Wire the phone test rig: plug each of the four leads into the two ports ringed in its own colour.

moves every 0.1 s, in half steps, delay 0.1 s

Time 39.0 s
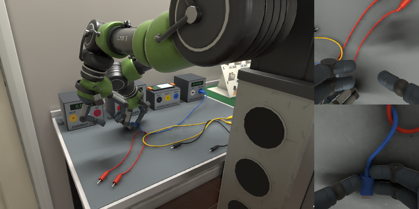C523 R479600431503600504439505421009t500486629i512512630m488513630e539500409 L467572384527595516408531475027t500522629i512479631m488479631e519501311

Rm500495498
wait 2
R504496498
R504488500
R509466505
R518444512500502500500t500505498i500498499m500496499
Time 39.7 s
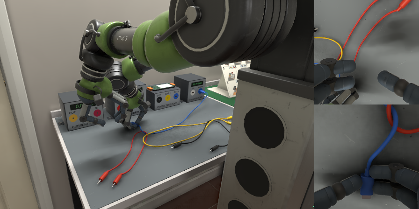C523 R479599431503600504439505421009t500486628i512512630m488514630e542501409 L467572384527595516408531475027t500522629i512479631m488479631e519501311

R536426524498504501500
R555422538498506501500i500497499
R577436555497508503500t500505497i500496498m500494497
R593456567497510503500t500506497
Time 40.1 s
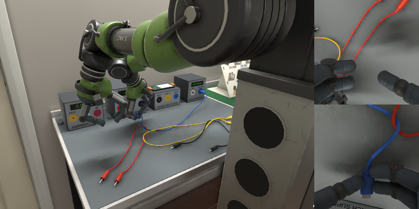C523 R486586437502600503437504422008t500488628i512512630m488514631e556507409 L467572384527595516408531475027t500522629i512479631m488479631e519501311

R606478577497512503500i500495498
R609490580497512503500
R610498582498514505500m500493497
R610500582498514505500
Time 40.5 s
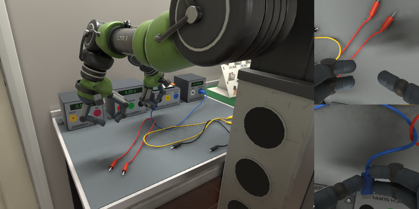C523 R502584448500600501432501426007t500488628i512512630m488514631e572511410 L467572384527595516408531475027t500522629i512479631m488479631e519501311

R610500582498514505500
R609502580497512503500
R603510576499510503500
R590520571499510503500
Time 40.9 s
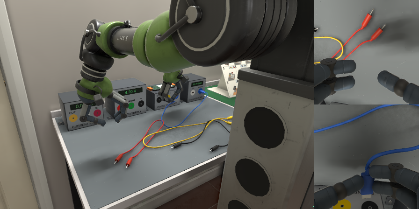C523 R520584462497600499427497432007t500488628i512512630m488514631e582512407 L467572384527595516408531475027t500522629i512479631m488479631e519501311

R566524559501508502500
R540526548501506502500
R516518532
R502510521
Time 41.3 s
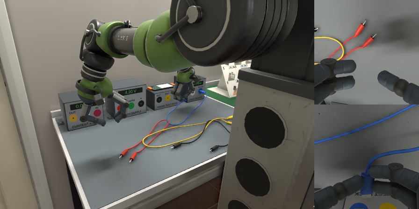C523 R531588472495600498424495435007t500488628i512512630m488514631e583512407 L467572384527595516408531475027t500522629i512479631m488479631e519501311

R498504510
hold
hold
hold
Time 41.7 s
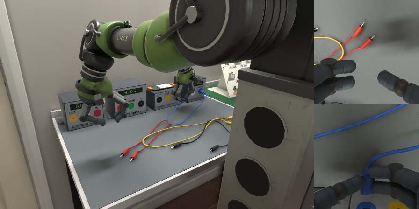C523 R530589474496600499424496436007t500488628i512512630m488514631e582512408 L467572384527595516408531475027t500522629i512479631m488479631e519501311

R499498503500500504500
R496498506497500508500
R493496514495500515500
R490496517494500518500
R488496518495500515500
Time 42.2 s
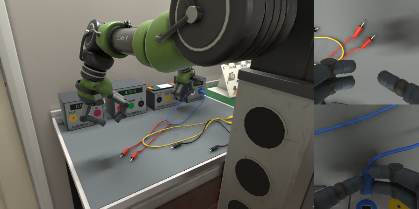C523 R529589476490599497424491436007t500488628i512512630m488514631e582512409 L467572384527595516408531475027t500522629i512479631m488479631e519501311

R489498515498500510500
R491498515
R492500512
R495500509
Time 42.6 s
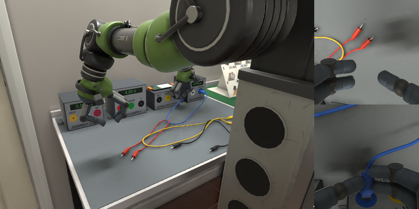C523 R527589479485599495425485436007t500488628i512512630m488514631e581512410 L467572384527595516408531475027t500522629i512479631m488479631e519501311

R496498506t500506497
R496498506i500496498
hold
R496498506
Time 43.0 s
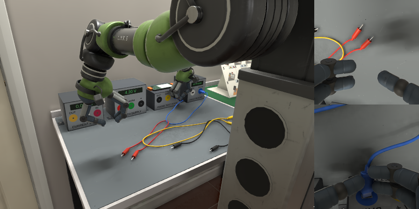C523 R527589479485599495425485436006t500489628i512510630m488514631e581512411 L467572384527595516408531475027t500522629i512479631m488479631e519501311

hold
hold
R499496503496500510500
R502496499489500520500
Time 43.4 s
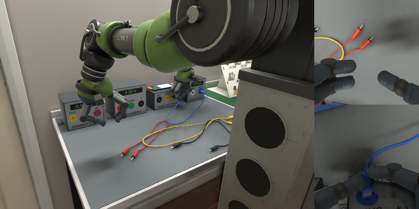C523 R527589479485599495425485436006t500489628i512510630m488514631e581512410 L467572384527595516408531475027t500522629i512479631m488479631e519501311

R502496499482500529500
R502498499481500532500
R500498500485500526500t500505498i500497499
R497496503t500504498i500498499m500494497
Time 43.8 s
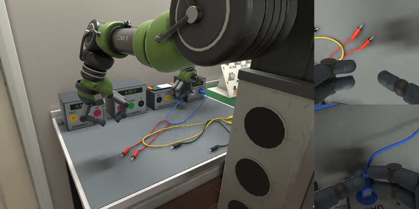C523 R527589479470594486428467438006t500489628i512510630m488514631e583512409 L467572384527595516408531475027t500522629i512479631m488479631e519501311

R496496506
R495496509t500505498
Rt500505497i500497498m500493496
Rt500506497i500496498
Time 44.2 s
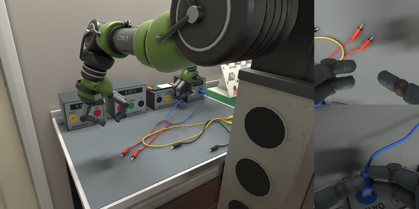C523 R527588479466592483430463439006t500489628i512510630m488514632e583512410 L467572384527595516408531475027t500522629i512479631m488479631e519501311

R496498506
hold
Rm500492496
hold
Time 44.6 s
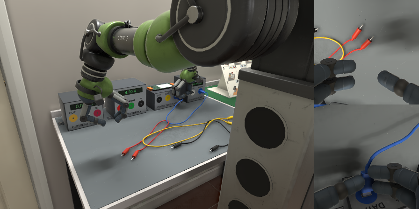C523 R527588479466592483430463439006t500489628i512510630m488514632e583512410 L467572384527595516408531475027t500522629i512479631m488479631e519501311

hold
R495498509
R492496512
R490496517
R487494521
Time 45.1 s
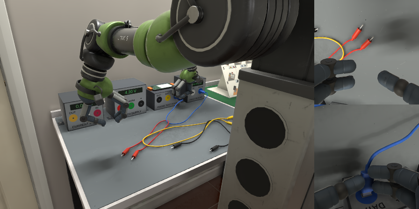C523 R527588480466592483430463439006t500489628i512510630m488514632e582512410 L467572384527595516408531475027t500522629i512479631m488479631e519501311

R487494521
R487494521
hold
hold
R487496521
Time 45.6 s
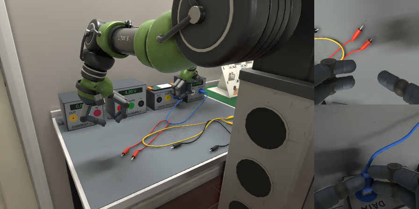C523 R527588480466592483430463439006t500489628i512510630m488514632e582512411 L467572383527595517408531475027t500522629i512479631m488479631e519501311

R486494523
R485494526
R482492529
R480492530
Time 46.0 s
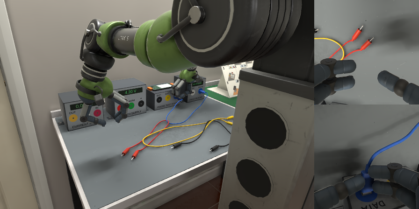C523 R526588480466593482430463439006t500489628i512511630m488514632e581512411 L467572383527595517408531475027t500522629i512479631m488479631e519501311

R480492530
hold
hold
R482496525
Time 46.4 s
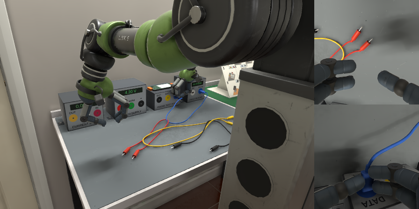C523 R526588481466593482430463439006t500489628i512511629m488514632e581512412 L468572383527595517408531475027t500522629i512479631m488479631e519501311

R482494525
R480494526
R481492527
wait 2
R483494522
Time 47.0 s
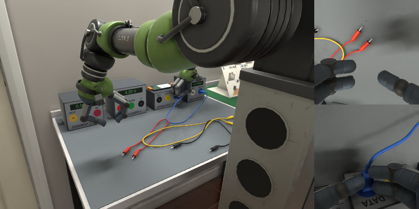C523 R526588481467593482430463439006t500489628i512511630m488514632e581512412 L468572383527595517408531475027t500522629i512479631m488479631e519501311

R487494516
R491496510
R494498502
R498498496
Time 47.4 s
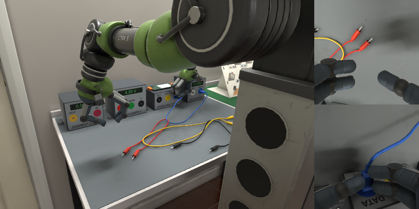C523 R526587481466592483430463439006t500489628i512510630m488513632e582512411 L467572384527595516408531475027t500522629i512479631m488479631e519501311

R501500493
hold
Rt500504498i500498499m500498499
Rt500502499i500499499m500502501
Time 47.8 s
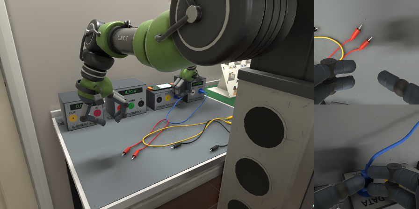C523 R526587481465592484430463439001t500490628i512509629m488507628e582512410 L467572384527595516408531475027t500522629i512479631m488479631e519501311

hold
hold
Rt500501500i500501501m500502501
Rt500496500i500506501m500506501
Rt500490501i500510501m500510501
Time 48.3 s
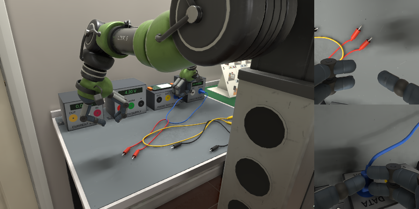C523 R526587481465592484430463439007t500488628i512512630m488512630e582512410 L467572384527595516408531475027t500522629i512479631m488479631e519501311

Rt500489501i500511501m500511501
hold
hold
hold
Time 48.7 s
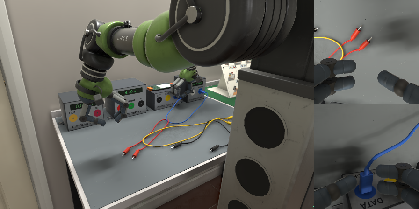C523 R526588480466593484430463439026t500478629i512521631m488521631e582512410 L467572384527595516408531475027t500522629i512479631m488479631e519501311

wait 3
R499496498
R501492497
R505486496
R511476489500504500500
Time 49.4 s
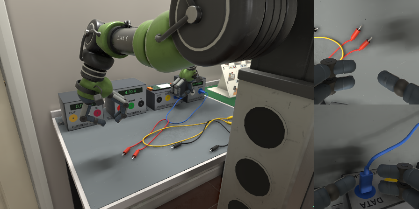C523 R526587480466593484430463439026t500478629i512521631m488521631e583512410 L467572384527595516408531475027t500522629i512479631m488479631e519501311

R523472482501514497500
R540474470502528495500
R557484461504544490500
R574494454505560487500
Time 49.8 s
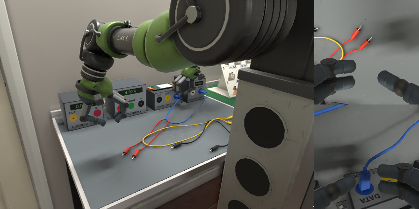C523 R531583477466593488424465446026t500478629i512521631m488521631e587512404 L467572384527595516408531475027t500522629i512479631m488479631e519501311

R583500450505570485500
R589504448504574483500
R589502450501576482500
R588502450499576481500
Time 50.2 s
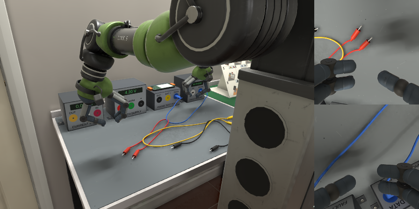C523 R544583469472596503406473480026t500478629i512521631m488521631e594511394 L467572384527595516408531475027t500522629i512479631m488479631e519501311

R588500452497576482500
R588500450494576481500
R588500450495576483500
R588502452495576487500
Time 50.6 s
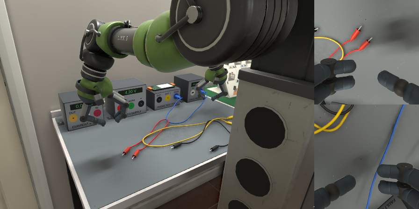C523 R560583461486598511404484524026t500478629i512521631m488521631e597510387 L467572384527595516408531475027t500522629i512479631m488479631e519501311

R587506453495574489500
R581514455496570491500
R566520461499558492500
R549524471499544492500
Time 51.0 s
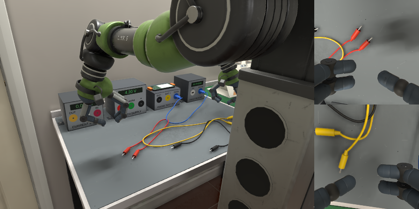C523 R576585452498599512425491565026t500478629i512521631m488521631e597508380 L467572384527595516408531475027t500522629i512479631m488479631e519501311

R532520482500526494500
hold
R506504498499504498500
hold
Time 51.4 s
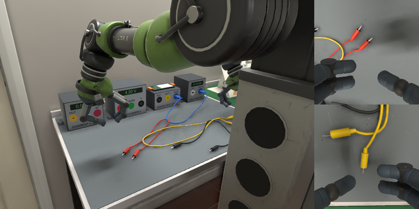C523 R580587450502599512433493573026t500478629i512521631m488521631e596508379 L467572384527595516408531475027t500522629i512479631m488479631e519501311

hold
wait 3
R498500501
hold
hold
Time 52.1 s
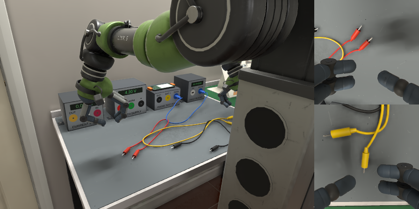C523 R580587450502599512433493574026t500478629i512521631m488521631e596508379 L467572384527595516408531475027t500522629i512479631m488479631e519501311

hold
R499506498498500501500
R497514497
R492530497494502500500
R490540496491502499500
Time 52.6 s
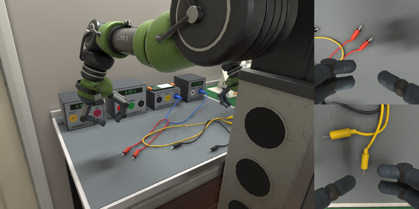C523 R579589450502599511433494574026t500478629i512521631m488521631e596509380 L467572384527595516408531475027t500522629i512479631m488479631e519501311

R490546496491502499500
R491544495491502499500
R495538498
R498530496
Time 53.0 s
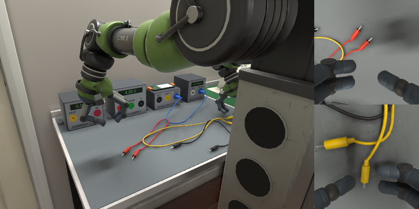C523 R577597449503600505434498575026t500478629i512521631m488521631e594510385 L467572384527595516408531475027t500522629i512479631m488479631e519501311

R499522498
R502514499
R500508500
hold
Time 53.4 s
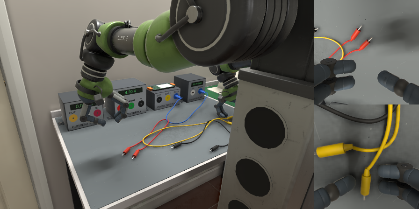C523 R577600449503600505434498575026t500478629i512521631m488521631e594510386 L467572384527595516408531475027t500522629i512479631m488479631e519501311

hold
Rt500503501i500496500m500496500
Ri500495500m500495500
Rt500504501i500495500m500495500
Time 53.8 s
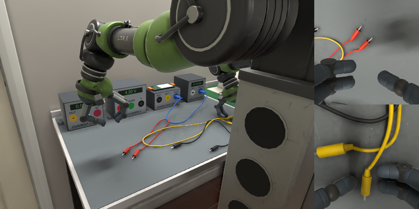C523 R578600449503600504434499575022t500479629i512518631m488519631e594510386 L467572384527595516408531475027t500522629i512479631m488479631e519501311

Rt500504501i500495500m500495500
Rt500504501i500495500m500495500
Rt500504501i500495500m500495500
Rt500504500i500495500m500495500
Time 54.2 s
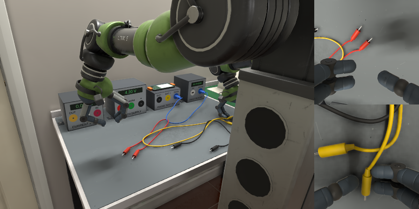C523 R578600449503600504434499575013t500482629i512513631m488513631e594510386 L467572384527595516408531475027t500522629i512479631m488479631e519501311

Rt500505500i500495500m500495500
Ri500495500m500495500
Rt500502501i500495500m500495500
Rt500499501i500495500m500500499
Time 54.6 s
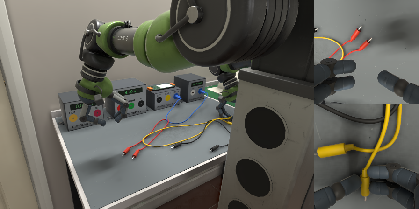C523 R577600449503600504434498575006t500485629i512508631m488508631e594510386 L467572384527595516408531475027t500522629i512479631m488479631e519501311

Rt500501500i500499499m500499499
Rt500504498i500497498m500496498
Rt500507497i500496497m500494497
Rt500508496i500494497m500493497
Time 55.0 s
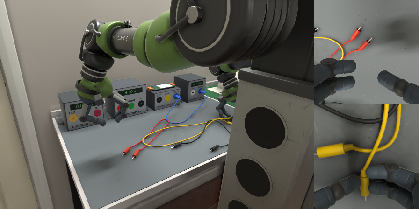C523 R577600449503600504434498575005t500485628i512507631m488508631e594510386 L467572384527595516408531475027t500522629i512479631m488479631e519501311

hold
R500504500
Rm500494497
Ri500495497
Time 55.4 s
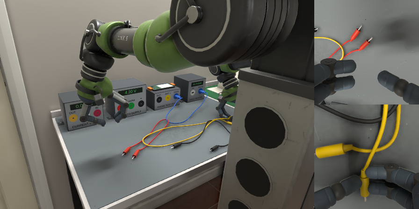C523 R577600449503600505434498575004t500486628i512507630m488508631e594510386 L467572384527595516408531475027t500522629i512479631m488479631e519501311

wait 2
R500498500
R500488500500498500500
R492464501505494502500
R482440503509486505500
R462422507512470508500
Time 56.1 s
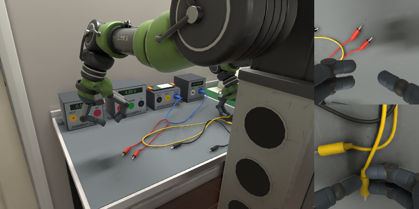C523 R576596450501600507432496573004t500486628i512507630m488508631e595510384 L467572384527595516408531475027t500522629i512479631m488479631e519501311

R444422512513454510500
R423440519509440507500
R410464523505430502500
R399484527500424494500
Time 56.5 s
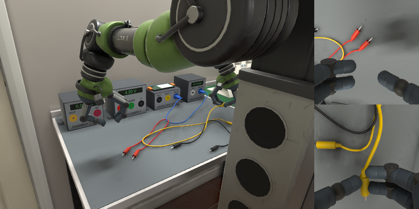C523 R565585452494599512413489548004t500486628i512507630m488508631e600509385 L467572384527595516408531475027t500522629i512479631m488479631e519501311

R395494529495422489500
R394498527494422485500
R396498526493422483500
R395500524496420484500
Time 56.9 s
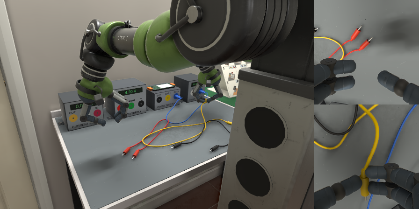C523 R545584458499600507400499499004t500486628i512507630m488508631e594512398 L467572384527595516408531475027t500522629i512479631m488479631e519501311

R395502524498420486500
R398508525500422489500
R404516525501428493500
R420522527501442497500
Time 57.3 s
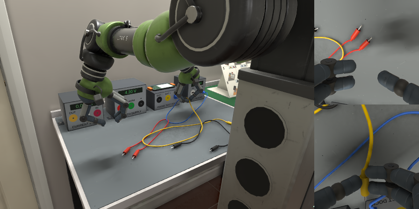C523 R530585462503600506409505460004t500486628i512507630m488508631e584512407 L467572384527595516408531475027t500522629i512479631m488479631e519501311

R437526526502458499500
R460520523500476500500
R478512516
R490504508501496502500
